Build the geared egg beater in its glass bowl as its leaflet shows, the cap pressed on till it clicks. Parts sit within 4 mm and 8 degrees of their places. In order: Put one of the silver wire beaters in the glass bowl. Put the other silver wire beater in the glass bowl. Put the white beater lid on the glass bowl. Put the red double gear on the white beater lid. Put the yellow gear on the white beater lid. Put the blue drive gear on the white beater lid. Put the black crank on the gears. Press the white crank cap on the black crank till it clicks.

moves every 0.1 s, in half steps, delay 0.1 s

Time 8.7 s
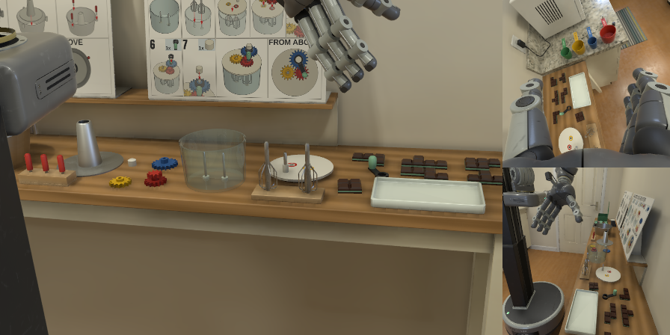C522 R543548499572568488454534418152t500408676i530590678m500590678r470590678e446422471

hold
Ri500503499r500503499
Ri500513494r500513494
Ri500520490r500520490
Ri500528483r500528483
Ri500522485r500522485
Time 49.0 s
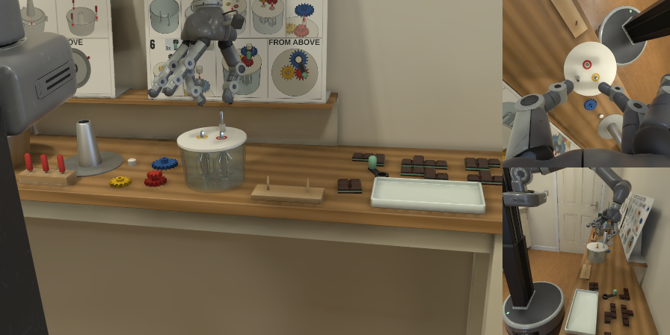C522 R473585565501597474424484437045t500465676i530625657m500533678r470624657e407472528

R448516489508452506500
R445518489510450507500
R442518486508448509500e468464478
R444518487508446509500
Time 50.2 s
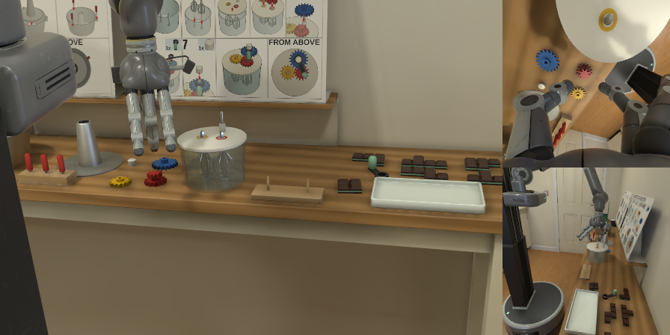C522 R441607559501600495520495402045t500465676i530625656m500533678r470624657e393459520

R501534499
hold
hold
hold
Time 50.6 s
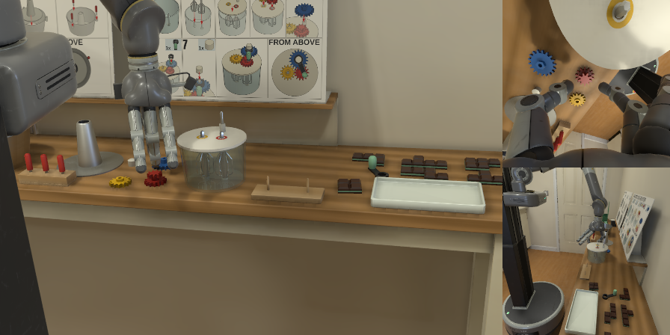C522 R441613559500600496520496402045t500465676i530625656m500533678r470624657e396465523

R500518500501500499500
R500536500
R500540500
R500534500
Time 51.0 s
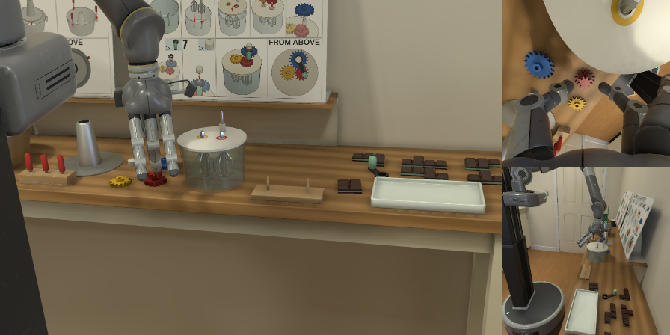C522 R441618559501600496520496402045t500465676i530625656m500533678r470624657e396468525

R500526500
R500516500
hold
R500502500
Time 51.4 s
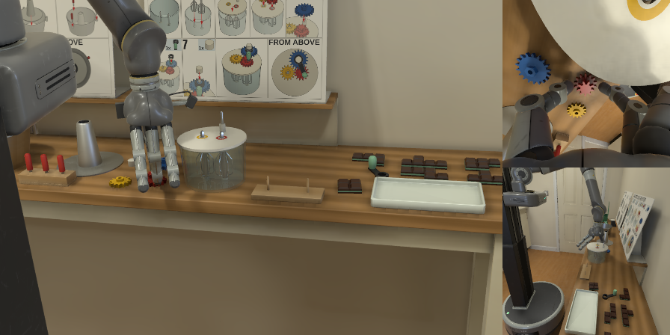C522 R441623559501600496520496402045t500465676i530625656m500533678r470624657e397472527

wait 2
Rt500504500m500496500
Rm500495500
Rt500504500
Rt500504500m500495500
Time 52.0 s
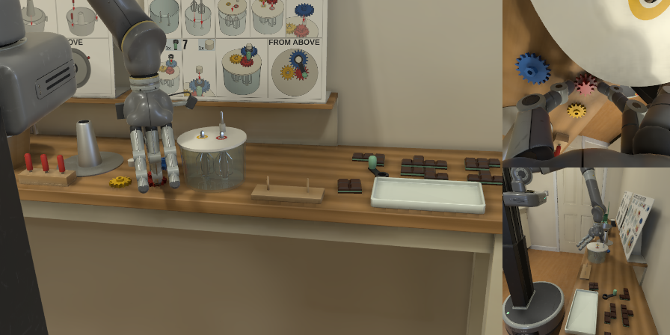C522 R441623559501600497520496402038t500468675i530625656m500530678r470624657e397472527

Rt500504500m500495500
Rt500504500m500495500
Rt500504500m500495500
Rt500504500m500495500
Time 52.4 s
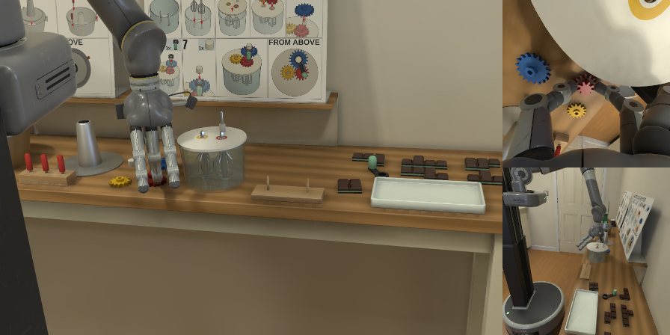C522 R441623559501600497520496402028t500472675i530625656m500524678r470624657e397472527

Rt500504500m500495500
Rt500504499i500498502m500492497r500499501
Rt500515494i500493506m500475489r500494505
Rt500525489i500493506m500461479r500493506
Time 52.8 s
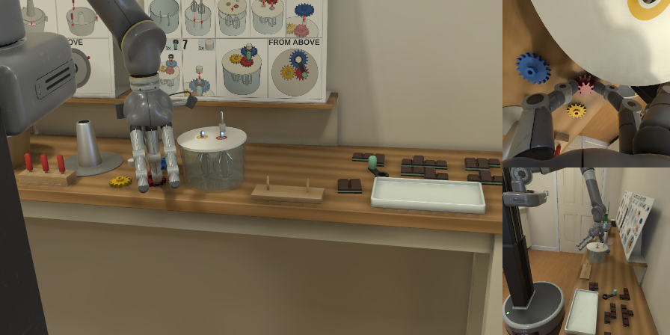C522 R441623559501600497520496402024t500474676i530624657m500521678r470624657e397472527

Rt500527488i500492506m500461479r500492506
Rt500527488i500492506m500461479r500492506
Ri500492506r500492506
Ri500492505r500492505
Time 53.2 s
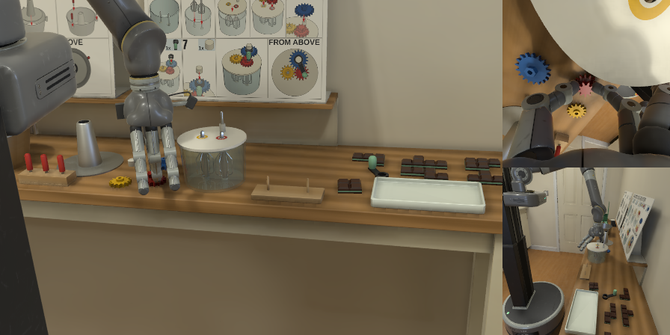C522 R441623559501600497520496402020t500476675i530614665m500520677r470614665e397472527

Ri500492505r500492505
R501496499i500492505r500492505
R504470499i500492505r500492505
R507440499i500492505r500492505
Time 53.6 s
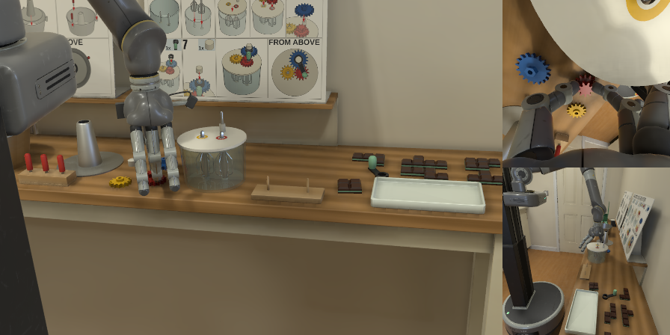C522 R441622559501600496520496402020t500476675i530605671m500520677r470605671e397472527

R510420499
R514414498500502500500
R521412499500506500500
R531416498499514501500
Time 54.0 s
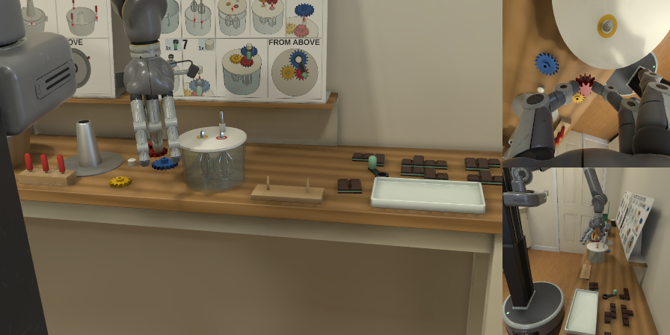C522 R444605558501600497519497402020t500476675i530598675m500520677r470598675e396460521

R543432495499524501500
R552450494499532501500
R555468494497536500500
R554482496499538499500
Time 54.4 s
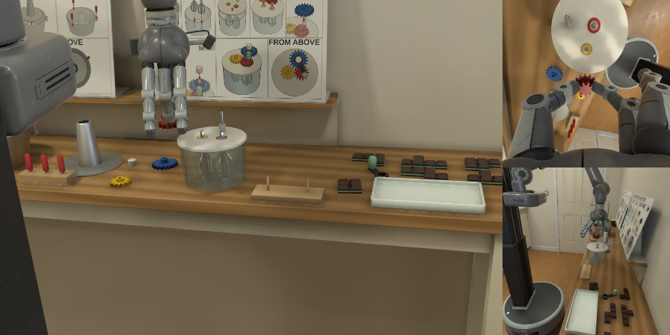C522 R454591557500600497499497400020t500476675i530598675m500520677r470598676e398452516

R557490493500542500500
R561492492500546500500
R571494490500550500500
R571498493500552500500
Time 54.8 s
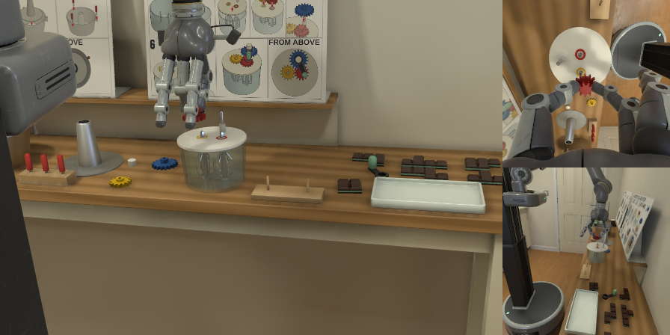C522 R467588556499600497465497406020t500476675i530598675m500520677r470598676e404454518

R557510496500540500500
R538522500500524500500
R520518500500512500500
hold
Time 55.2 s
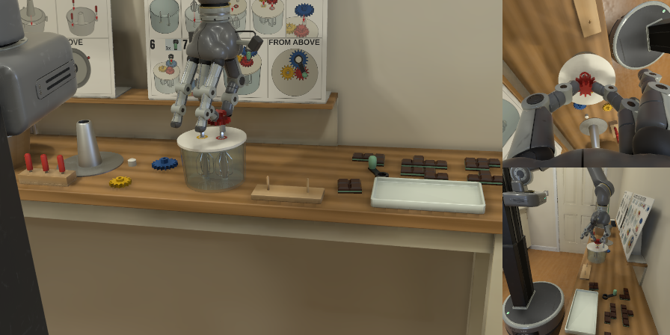C522 R478591555498600497442496419020t500476675i530598675m500520677r470598676e411459522

hold
hold
R500506500500500500500
R499514499
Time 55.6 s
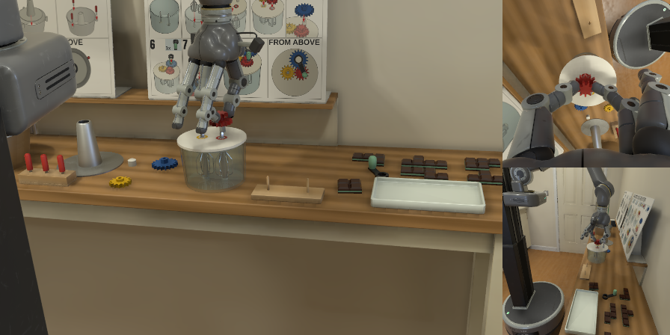C522 R478591555498600497441496419020t500476675i530598675m500520677r470598676e412459522

R499514499
R500512500
R500510500
R500510500500502500500
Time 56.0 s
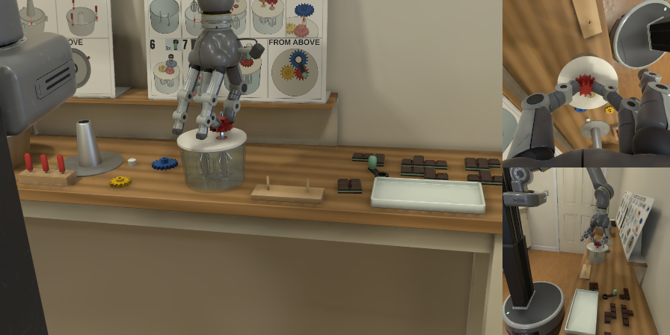C522 R478594555498600497441496419020t500476675i530598675m500520677r470598676e413461523

R500510500500512500500
R499508499500522500500
R499508499501528501500
R500508500501530501500
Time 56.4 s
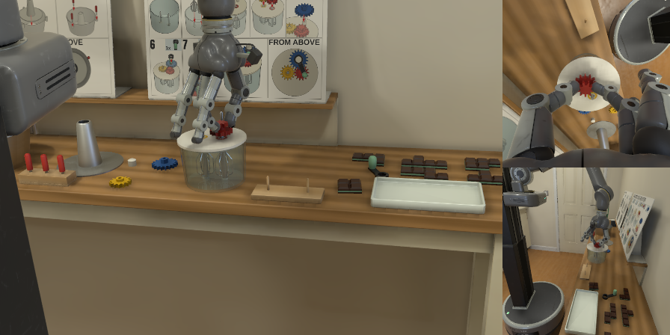C522 R478596555497600497432496427020t500476675i530598675m500520677r470598676e413463524

R500510500500526500500
R500508500500522500500
R499506499500514500500
hold
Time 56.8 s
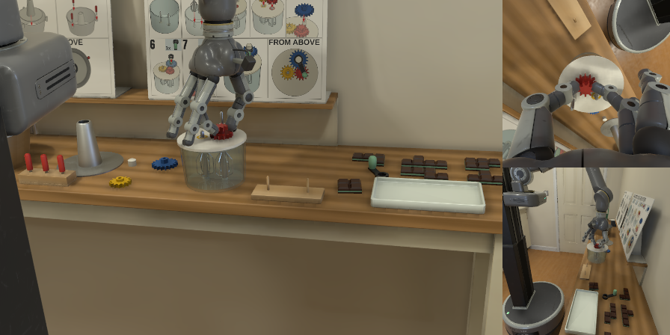C522 R478598555496600498419496441020t500476675i530598675m500520677r470598676e413464524

hold
hold
Rt500521492m500470487
Rt500507498m500489497
Rt500499500m500501500
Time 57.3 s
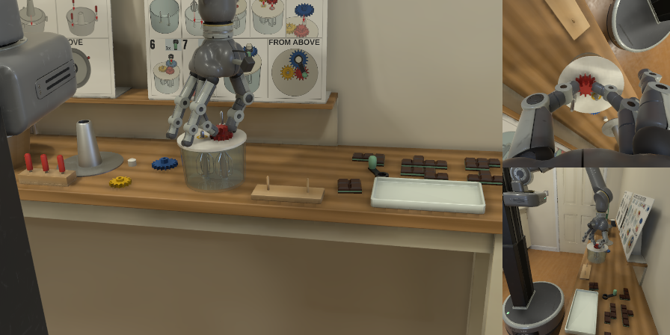C522 R478599555496600498419496442021t500476675i530598675m500520677r470598676e413464524

Rt500498500m500501500
Rt500497500m500502500
Rt500496500m500503500
Rt500493500i500513492m500508500r500513492
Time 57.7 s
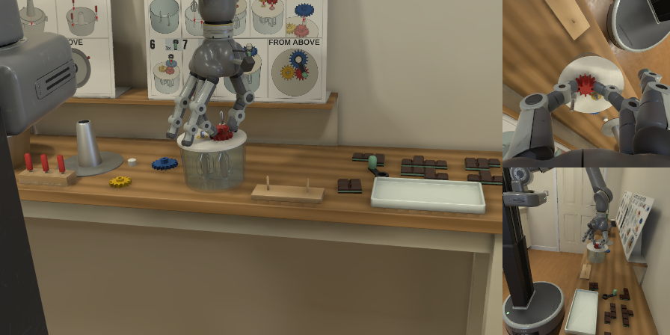C522 R478598555496600498419496441027t500473675i530598675m500523677r470598676e413464524

Ri500516490m500510500r500519487
Rt500497501i500516490m500507501r500520487
Ri500515489m500503501r500515489
Ri500511491r500509493
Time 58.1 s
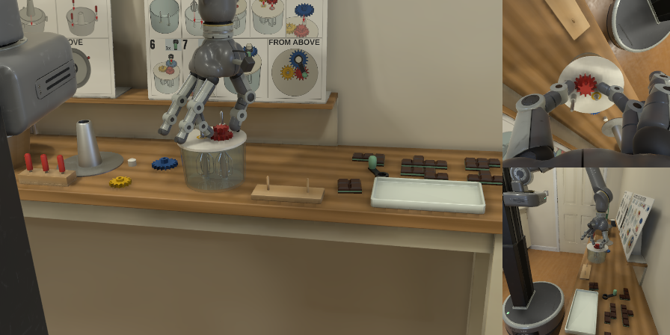C522 R478599555496600498419496441041t500467675i530615665m500532678r470618663e413464524

Ri500508493m500499500r500504496
Rr500504496
hold
Rr500505496
R500496500
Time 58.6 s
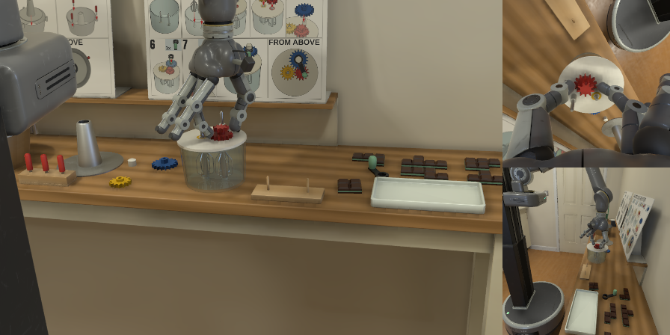C522 R478599555496600498419496441041t500467676i530624658m500531678r470621660e413464524

R500478500t500499500
R500460500r500501499
R494456500
R492460500
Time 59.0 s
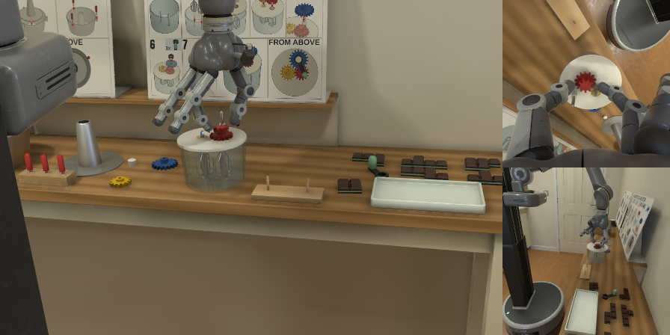C522 R478594555496600498419496441041t500467676i530624657m500531678r470625656e412461523

R493476501
hold
hold
hold
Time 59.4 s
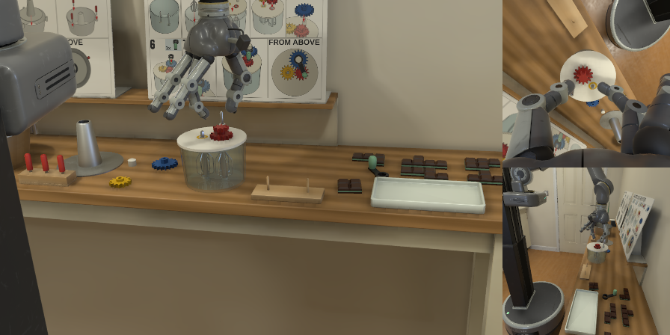C522 R477588555497600498419496441041t500467676i530624657m500531678r470625656e410458521

hold
Rt500492503m500508502
Rt500472506m500527505
Rt500453503m500544503
Rt500450497m500545498
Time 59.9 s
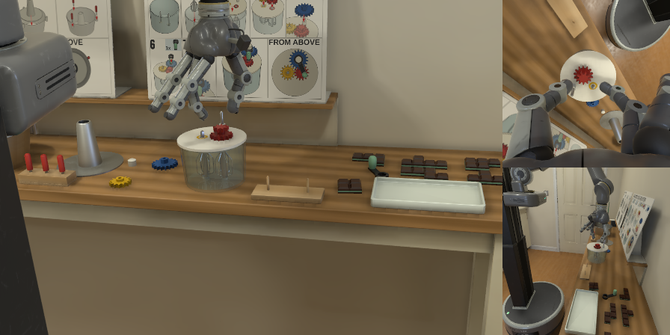C522 R477588555496600498419496441058t500459679i530624657m500540681r470625656e410458521

Rt500465495m500535495
hold
Rt500490497
Rt500494498m500502499
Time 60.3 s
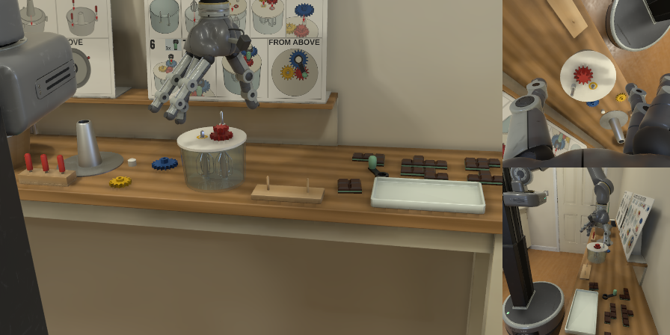C522 R477588555496600498419496441152t500412678i530624657m500588679r470625656e410458521

R496498501t500502499m500496500
R473492506t500512500m500488500
R445484511
R425478516t500510499m500490499
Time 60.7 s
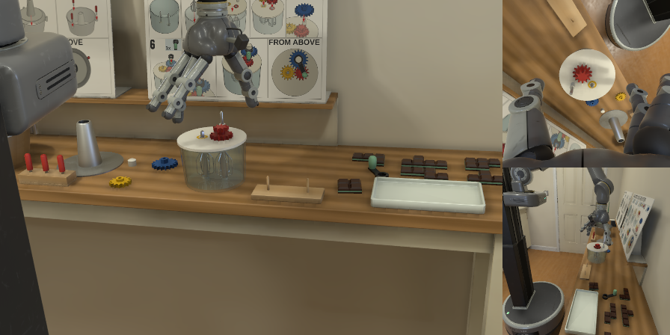C522 R474588555496600498419496442149t500413677i530624657m500585679r470625657e408457521

R418480518t500508499m500490499
R415500515500496500500t500507499m500490499
R413528511499490501500t500506500m500489500
R415554506499484501500t500507500m500488500
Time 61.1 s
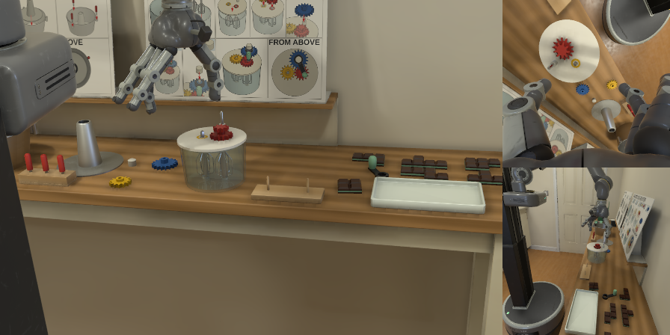C522 R454586559497600498420496440121t500425676i530624657m500569678r470625657e394453517

R421570504500482500500t500507500m500487500
R424574501500482500500t500508500m500488500
R424574501500482500500t500508499m500488500
R424576501501484499500t500509500m500488496
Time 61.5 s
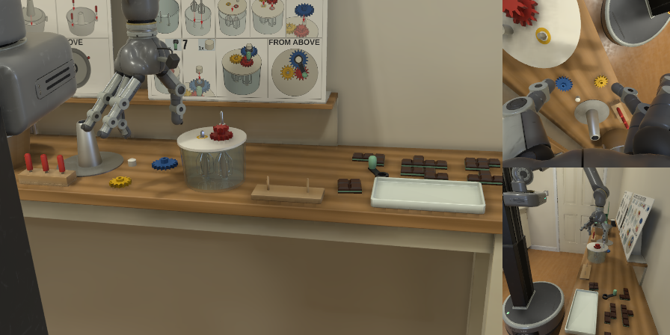C522 R439599560497600497428496431101t500432676i530624657m500556678r470625657e388459518

R429574498501486499500t500509500m500488492
R445566494500490500500t500510500m500487485
R465552492t500510500m500488486
R483528494t500510500m500489491
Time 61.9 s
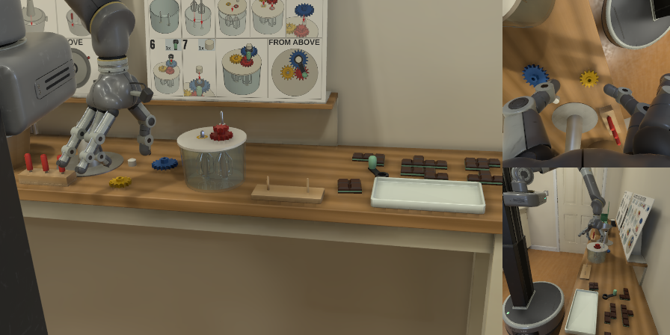C522 R423615560498600497436496424075t500441676i530624657m500540670r470625657e380468521

R493508498t500511494m500490496
Rt500512489m500494499
Rt500512485m500494499
Rt500513487m500495500
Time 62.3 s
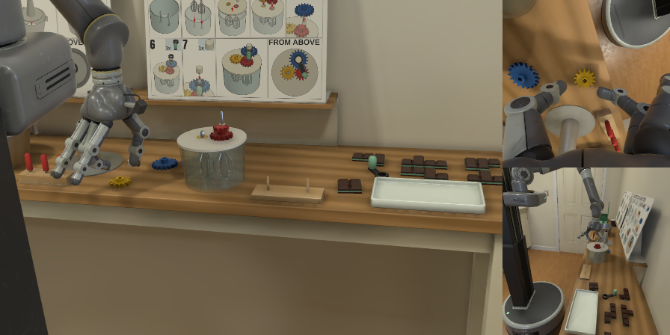C522 R421619559498600497436496423049t500455672i530624657m500527660r470625657e380470521

R501500499t500510491m500495500
Rt500507496
Rt500505499
Rt500505501
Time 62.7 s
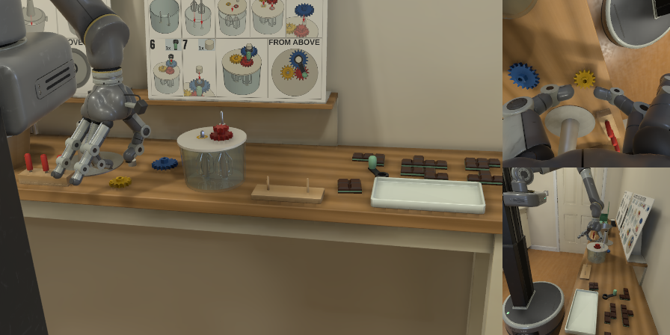C522 R421619559498600497436496423030t500468657i530624657m500522660r470625657e380470521

R500500500
R500518500t500504499i500499501m500496498r500498502
R500540500501498501500t500502500i500501500m500500499r500499500
R501542499t500502499i500500501m500497499r500499501
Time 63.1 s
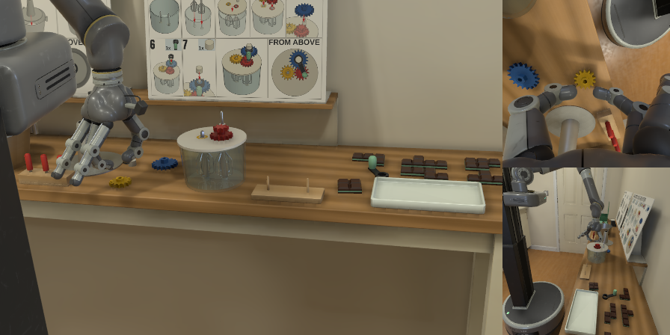C522 R421621559498600497436496424025t500473658i530624657m500521660r470625657e380471522

R500530500t500505498i500495504m500493497r500497503
R499514499t500501500i500500499m500501501r500503498
R499504499t500501501i500502498m500504502
Rt500500501
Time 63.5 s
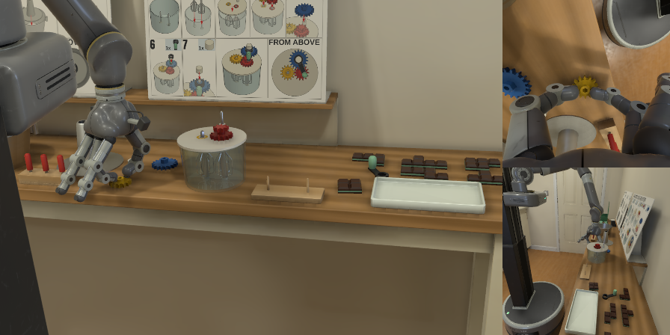C522 R421628559497600497436496423017t500476657i530621660m500516658r470622659e382476524

hold
Rt500503500m500497500
Rt500506500m500495500
Rt500506500m500495500
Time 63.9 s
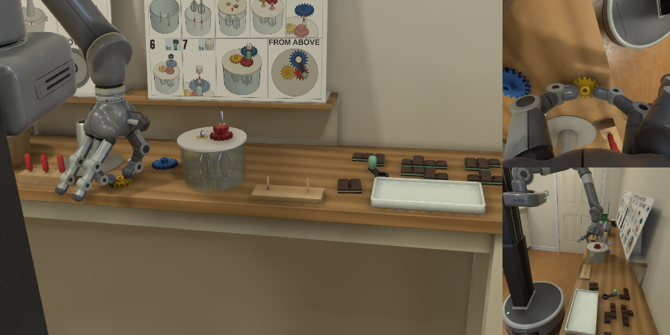C522 R421628559497600497436496423020t500477658i530625657m500520660r470623658e382476524

Rm500495500
Rt500503500m500495500
Rt500503500m500495500
Rt500501500m500499500
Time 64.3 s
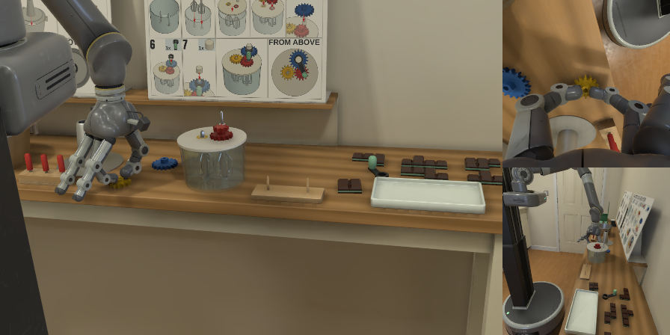C522 R421628559497600497436496423009t500482658i530625657m500514661r470623658e382476524

Rt500501498i500498502m500496497r500500499
Rt500501498i500495504m500495497r500498502
Rt500503498i500494505m500494497r500497502
Ri500493505r500498501
Ri500494504m500494498r500498501
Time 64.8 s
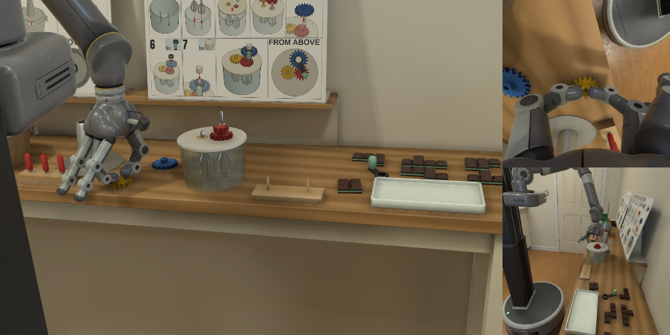C522 R421628559497600497436496423008t500482657i530621660m500513659r470620661e382476524

Rt500504498i500494504m500493497r500500499
R500500500t500505498i500496503r500501499
R500476500i500497503m500492496
R500446500t500506497i500496503m500491496r500502498
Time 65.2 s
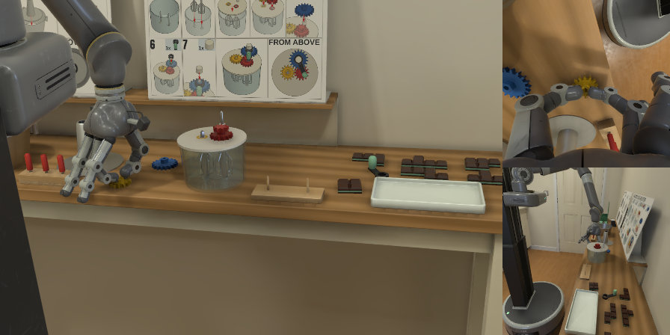C522 R421627559497600497436496423007t500482658i530614665m500513660r470612667e382476524

R503424500i500494504m500490495r500502499
R508414500t500507496i500492505m500489494r500502499
R530418499500494500500
R554426499500490500500t500508496i500493504m500488494r500501499
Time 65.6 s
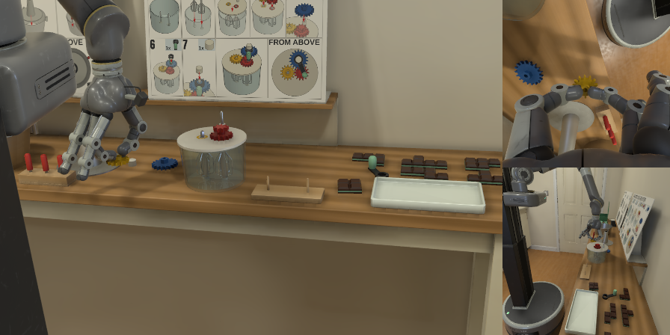C522 R422612559497600498436497423007t500482658i530608669m500513660r470610669e380464519

R579442499500486500500t500509495i500493504m500487493r500498501
R596460500497482500500i500493504m500486493r500497502
R605470500499482501500i500494503r500494503
R603472498500482500500i500495502r500494504
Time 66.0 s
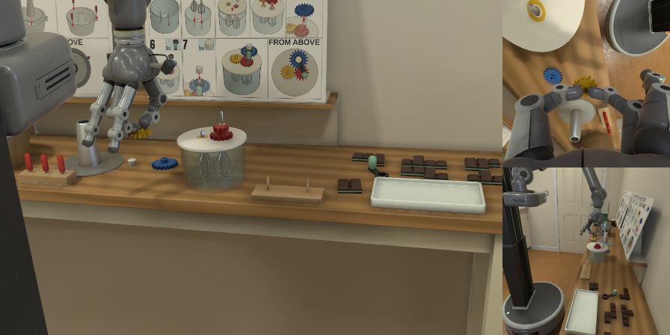C522 R438599558498600498445497416007t500482658i530600674m500513660r470610669e388457517

R605470497500480500500
R602472497500482500500m500486492r500494503
R578492498500486500500r500498501
R548516498500492500500
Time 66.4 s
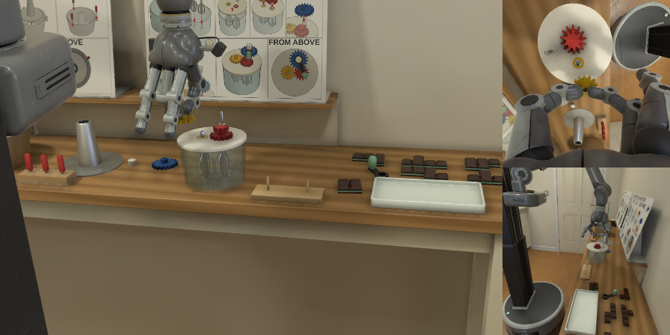C522 R461593558497600497458496409007t500482658i530595676m500513661r470603673e403456520

R521520499r500497501
R504508502r500497501
R500500500501500499500
Rr500496501
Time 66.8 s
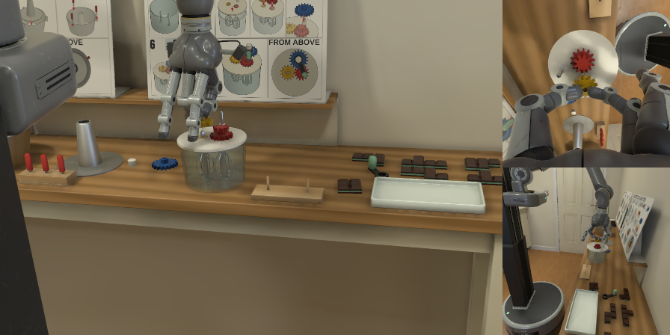C522 R467595558497600497462496408007t500482658i530595676m500513661r470599674e408459522

hold
hold
R499504501499502499500
R497510500497506497500
